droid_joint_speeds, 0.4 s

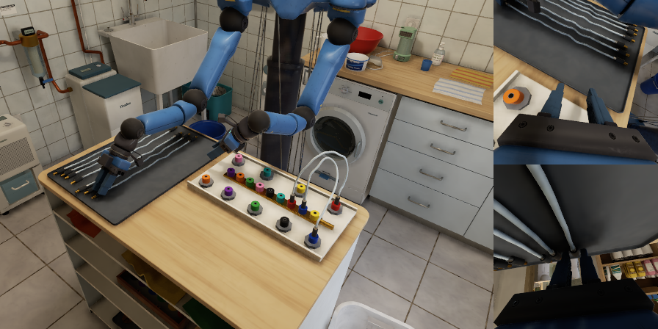R joints 22 39 62 -4 -56 5, 755 -508 30, 63 -32 -71, 45 89 0, 20. L joints -29 29 88 41 -94 124, 507 -186 71, -7 -70 -71, -99 10 0, 44. Torso joints 626. Base. Camera 1554 90 820, -79 -12 -60, -18 98 5

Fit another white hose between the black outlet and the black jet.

[0.00, 0.00, -0.05, 0.01, 0.05, 0.00, 0.78, 0.00, 0.00, -0.01, 0.00, 0.00, 0.00, 0.52, 0.000, 0.000, 0.000, 0.000]
